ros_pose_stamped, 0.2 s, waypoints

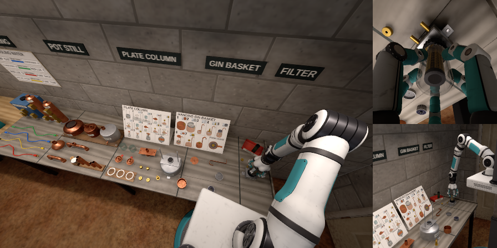R 516 -81 877, 0 0 -100, -100 -1 0, 46, tips 0 -31 146, 30 -10 146, 18 25 146, -18 25 146, -29 -10 146. Base. Camera 12 217 1812, 56 25 -79, 41 -91 0
pose: {position: {x: 0.5164, y: -0.0813, z: 0.8773}, orientation: {x: -0.710, y: 0.704, z: 0.001, w: 0.001}}
gripper: {position: 0.0456}
thumb: {thumb_x: 0.0000, thumb_y: -0.0310, thumb_z: 0.1459}
index: {index_x: 0.0298, index_y: -0.0100, index_z: 0.1463}
middle: {middle_x: 0.0179, middle_y: 0.0254, middle_z: 0.1460}
ring: {ring_x: -0.0177, ring_y: 0.0246, ring_z: 0.1465}
little: {little_x: -0.0289, little_y: -0.0096, little_z: 0.1460}
base: {forward: 0.0000, left: 0.0000, turn_left: 0.000}

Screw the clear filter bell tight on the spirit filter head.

pose: {position: {x: 0.5164, y: -0.0813, z: 0.8795}, orientation: {x: -0.755, y: 0.655, z: 0.002, w: 0.000}}
gripper: {position: 0.0485}
thumb: {thumb_x: 0.0000, thumb_y: -0.0331, thumb_z: 0.1462}
index: {index_x: 0.0308, index_y: -0.0100, index_z: 0.1463}
middle: {middle_x: 0.0192, middle_y: 0.0264, middle_z: 0.1464}
ring: {ring_x: -0.0177, ring_y: 0.0256, ring_z: 0.1465}
little: {little_x: -0.0299, little_y: -0.0096, little_z: 0.1460}
